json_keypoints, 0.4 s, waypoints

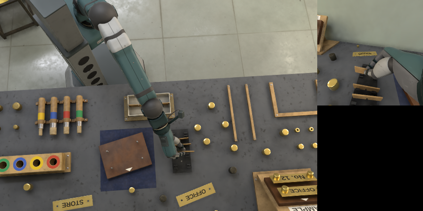R -42 -759 74, 38 -45 -81, -74 -67 2, 0, tips 15 40 124, 16 53 126, 7 44 68. Base. Camera -203 -792 1207, 18 20 -96, 76 -64 1
{"arm": {"points": [-87.6, -705.2, 171.1, -34.3, -752.2, 74.0, -49.1, -765.7, 74.5], "thumb": [15.2, 39.7, 124.4], "index": [16.3, 53.2, 125.8], "middle": [6.6, 43.7, 68.5]}, "base": [0.0, 0.0, 0.000]}

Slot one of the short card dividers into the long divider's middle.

{"arm": {"points": [-87.8, -706.0, 180.9, -34.4, -753.0, 83.7, -49.1, -766.5, 84.2], "thumb": [16.2, 46.7, 122.4], "index": [17.8, 45.7, 123.0], "middle": [6.6, 43.7, 65.9]}}
